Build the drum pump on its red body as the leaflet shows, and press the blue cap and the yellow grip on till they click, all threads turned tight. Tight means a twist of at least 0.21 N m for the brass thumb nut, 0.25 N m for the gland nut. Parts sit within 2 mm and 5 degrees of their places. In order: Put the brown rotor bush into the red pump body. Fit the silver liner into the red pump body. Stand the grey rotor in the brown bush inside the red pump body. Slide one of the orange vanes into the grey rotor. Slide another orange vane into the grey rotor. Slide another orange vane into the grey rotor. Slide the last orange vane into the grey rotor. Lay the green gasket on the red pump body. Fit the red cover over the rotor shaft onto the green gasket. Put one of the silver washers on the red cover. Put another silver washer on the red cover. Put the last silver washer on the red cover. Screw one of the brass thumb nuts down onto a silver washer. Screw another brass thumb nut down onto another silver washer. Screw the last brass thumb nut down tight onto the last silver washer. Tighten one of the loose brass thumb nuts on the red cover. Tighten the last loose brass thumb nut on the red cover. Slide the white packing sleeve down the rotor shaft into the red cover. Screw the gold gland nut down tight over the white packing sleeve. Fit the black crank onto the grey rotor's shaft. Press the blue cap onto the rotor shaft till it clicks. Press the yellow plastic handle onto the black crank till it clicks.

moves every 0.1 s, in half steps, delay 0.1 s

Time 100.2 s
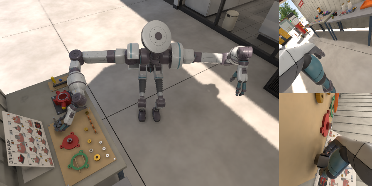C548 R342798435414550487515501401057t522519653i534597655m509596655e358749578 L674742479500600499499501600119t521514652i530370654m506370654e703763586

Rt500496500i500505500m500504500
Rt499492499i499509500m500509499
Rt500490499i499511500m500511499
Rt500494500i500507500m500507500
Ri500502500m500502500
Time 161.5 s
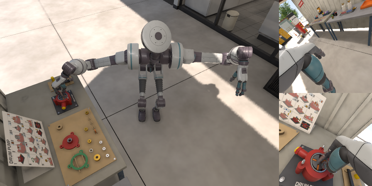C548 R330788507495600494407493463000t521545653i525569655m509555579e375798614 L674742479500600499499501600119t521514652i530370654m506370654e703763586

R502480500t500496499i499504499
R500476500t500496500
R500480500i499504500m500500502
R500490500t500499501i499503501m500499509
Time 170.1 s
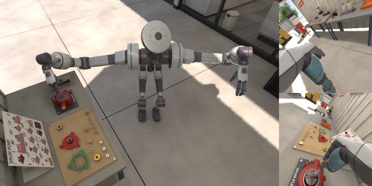C548 R332762497507599492528490404000t521547653i525567655m508556579e364780598 L674742479500600499499501600119t521514652i530370654m506370654e703763586

R479520515502484500500
R493536505502492500500
R498546502
R500552500
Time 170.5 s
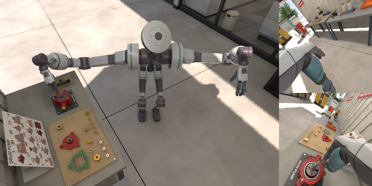C548 R328767500508599493538491408000t521546653i525567655m508556579e364780597 L674742479500600499499501600119t521514652i530370654m506370654e703763586

R500552498
R500548500
R500542500
R500528500e504506513
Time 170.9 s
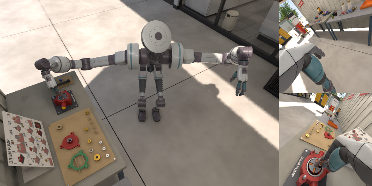C548 R328779500508600494538491408000t521546653i525567655m508556579e366785600 L674742479500600499499501600119t521514652i530370654m506370654e703763586

R500512500e501498508
hold
hold
hold
R500502500
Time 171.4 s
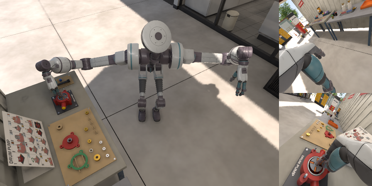C548 R328781500508600494538491408000t521546653i525567655m508556579e366786602 L674742479500600499499501600119t521514652i530370654m506370654e703763586

R498506500500498500500
R498506500
R498506500
R500506500
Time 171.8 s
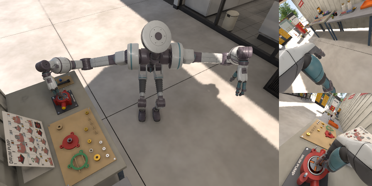C548 R328782500508600494539491408000t521546653i525567655m508556579e366786602 L674742479500600499499501600119t521514652i530370654m506370654e703763586

R500506500
R500506500
R500506500
R500508500
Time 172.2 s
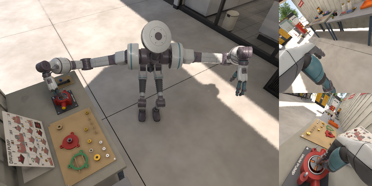C548 R328784500508600494539491408000t521546653i525567655m508556579e367787602 L674742479500600499499501600119t521514652i530370654m506370654e703763586

R500510500
R502510500
R502510502
R502510502t506513496
